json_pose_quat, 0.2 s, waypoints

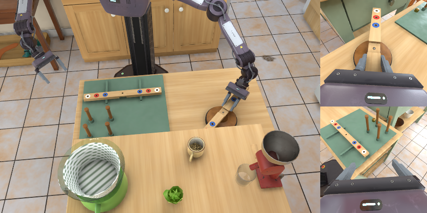R 528 -272 190, 31 63 -71, 92 -38 6, 110. L 477 654 91, 66 -35 -66, -47 -89 0, 40. Camera 1347 530 1268, -55 -16 -82, -23 97 -3
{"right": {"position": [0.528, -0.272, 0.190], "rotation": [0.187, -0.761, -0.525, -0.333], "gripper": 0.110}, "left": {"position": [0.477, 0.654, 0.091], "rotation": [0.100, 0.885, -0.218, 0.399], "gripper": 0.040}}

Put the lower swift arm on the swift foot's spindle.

{"right": {"rotation": [0.187, -0.762, -0.522, -0.334]}, "left": {"position": [0.476, 0.654, 0.076], "rotation": [0.103, 0.882, -0.225, 0.402], "gripper": 0.030}}
